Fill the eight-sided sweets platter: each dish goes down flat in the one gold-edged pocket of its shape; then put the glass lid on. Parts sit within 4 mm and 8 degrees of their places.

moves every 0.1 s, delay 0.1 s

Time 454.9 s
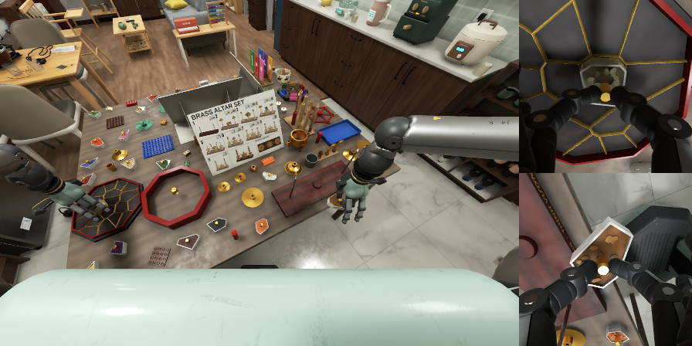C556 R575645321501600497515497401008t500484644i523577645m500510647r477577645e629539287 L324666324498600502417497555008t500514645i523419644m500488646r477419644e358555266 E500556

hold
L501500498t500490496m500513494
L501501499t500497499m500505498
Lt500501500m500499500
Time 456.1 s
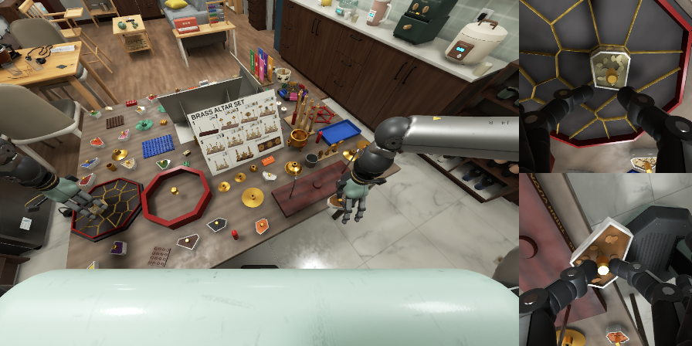C556 R575644321501600497515497401008t500484644i523577645m500510647r477577645e629539286 L329656324498600502415497552025t500522645i523411640m500479646r477411640e357552262 E500556

L559492492499484499500i500491493r500491493
L563499491499483499500t500502500
L563500491499483499500i500494495r500494495
L564499491499483499500
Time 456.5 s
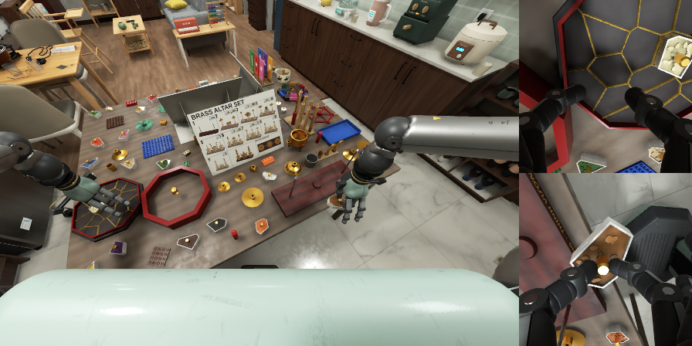C556 R574644321501600497515497401008t500484644i523577645m500510647r477577645e629539287 L353653320497600502405497531036t500528645i523401633m500474646r477401633e354551253 E500556

L564499491500482498500i500497497r500497497
L564499491500482498500
L564499491500482499500e504498521
L564500491499483499500i500496497r500496497e505497526
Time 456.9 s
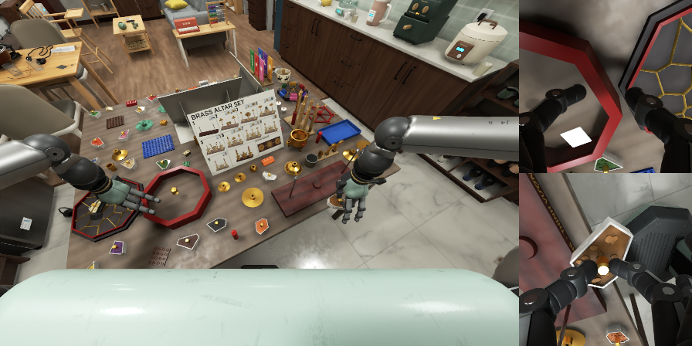C556 R574645321501600497515497401008t500484644i523577645m500510647r477577645e628539287 L381653317498600501400498505036t500528645i523400632m500474646r477400632e354551254 E500556

L563500491500483498500e508497531
L562499491500482498500i500497497r500497497e511499534
L564498491500482499500i500499499r500499499e515501541
L564500490500482499500
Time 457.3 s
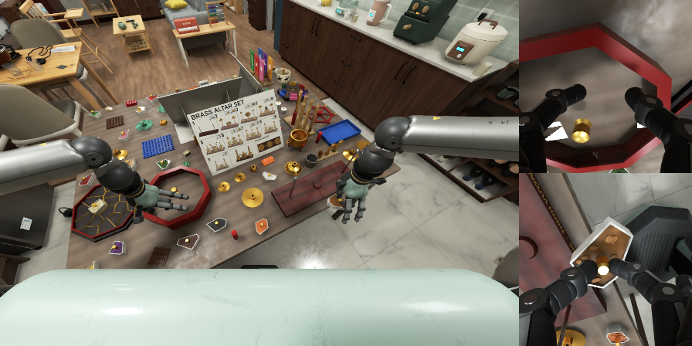C556 R574645321501600497515497401008t500484644i523577645m500510647r477577645e628539287 L408653313499600501402499479036t500528645i523397629m500474646r477397629e358550267 E500556

L563500491500482498500
L563499492500482498500
L562499492500483499500e539505553
L561503491500483499500e545506552
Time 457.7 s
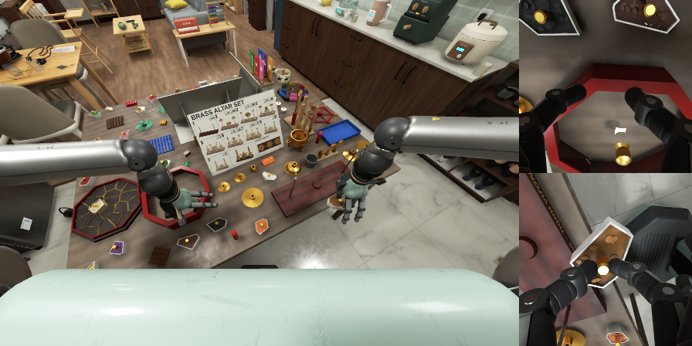C556 R574645321501600497515497401008t500484644i523577645m500510647r477577645e628539287 L435653310500600501411501455036t500528645i523397629m500474646r477397629e368553287 E500556

L558508491500484499500e549502549
L537517494500489499500e537506531
Rm500483492 L515523498501495499500e518512512
L502517498
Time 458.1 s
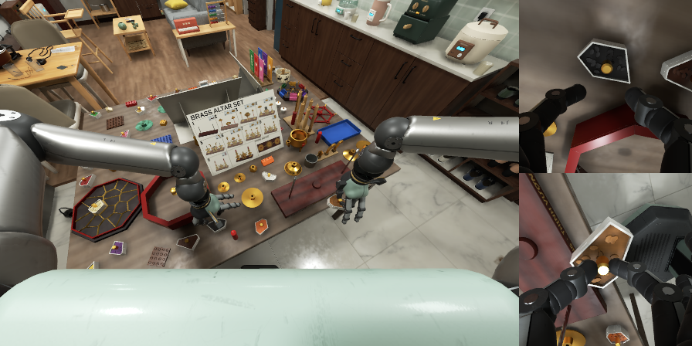C556 R574645321500600497515497401008t500484644i523577645m500510647r477577645e627539286 L455658307500600501421501439036t500528645i523397629m500474646r477397629e387555307 E500556

hold
hold
hold
hold
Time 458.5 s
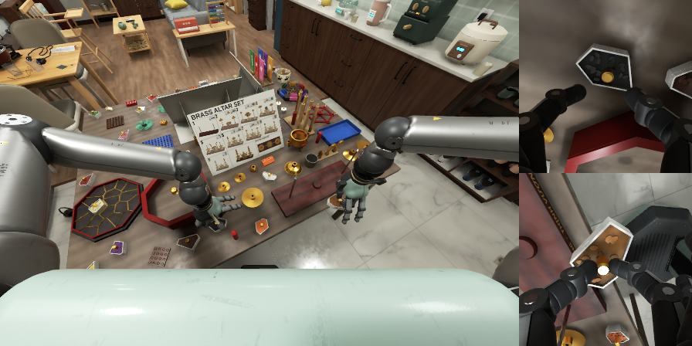C556 R574645321501600497515497401008t500484644i523577645m500510647r477577645e628539286 L456661307501600501421502438036t500528645i523397629m500474646r477397629e389557307 E500556

hold
L499500499
hold
hold
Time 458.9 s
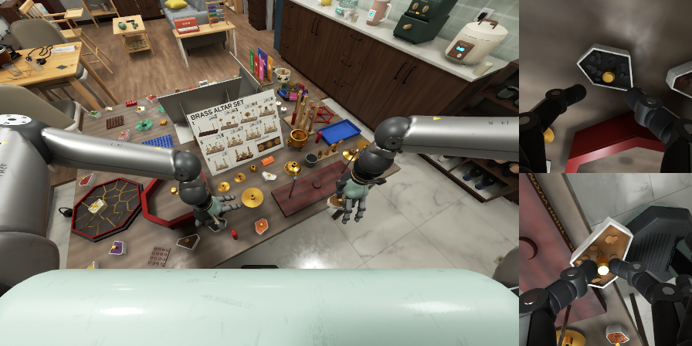C556 R574645321501600497515497401008t500484644i523577645m500510647r477577645e628539286 L455661307501600501421502438036t500528645i523397629m500474646r477397629e388557307 E500556

hold
L500486500500502500500
L503473503500507500500
L511476511500521500500
L518488518500536500500e519488513
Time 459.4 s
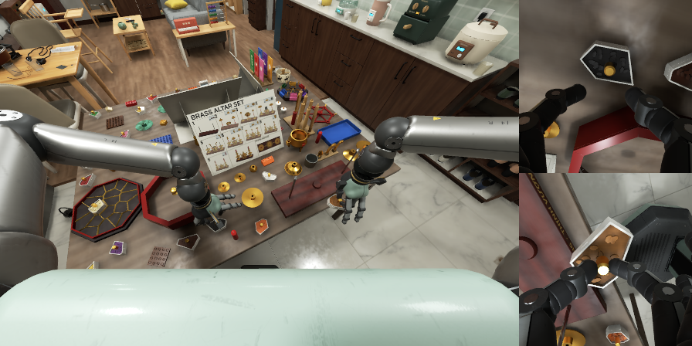C556 R574645321501600497515497401008t500484644i523577645m500510647r477577645e628539286 L456656308502600501418502442036t500528645i523397629m500474646r477397629e388554307 E500556

L522495522500543501500e525491516
L523498523500544500500e525492516
L523499523500545500500
L521499523500545500500
